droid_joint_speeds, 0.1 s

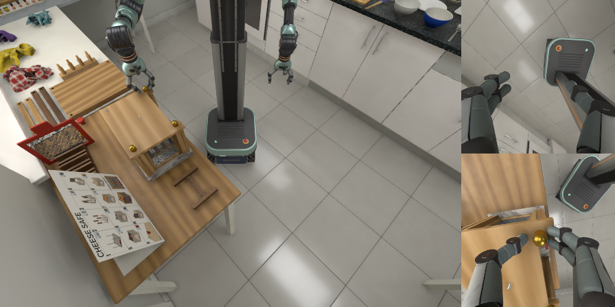R joints -5 36 113 38 -104 -110, 385 -367 1040, 0 1 -100, -55 83 1, 31, tips 0 -25 145, 12 23 147, -12 23 147. L joints -48 12 108 9 -60 94, 115 289 829, 0 0 -100, 1 -100 0, 90, tips 0 54 145, 12 -53 147, -12 -53 147. Torso joints 932. Base. Camera 1136 29 1734, -51 -2 -86, 0 100 -2

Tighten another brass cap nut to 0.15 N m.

[0.04, -0.05, -0.02, -0.04, -0.05, -2.06, 0.76, 0.000, 0.000, 0.000, 0.000, 0.000, 0.000, 0.000, 0.000, 0.000, 0.00, 0.00, 0.00, 0.00, 0.00, 0.00, 0.29, 0.000, 0.000, 0.000, 0.000, 0.000, 0.000, 0.000, 0.000, 0.000, 0.000, 0.000, 0.000, 0.00]
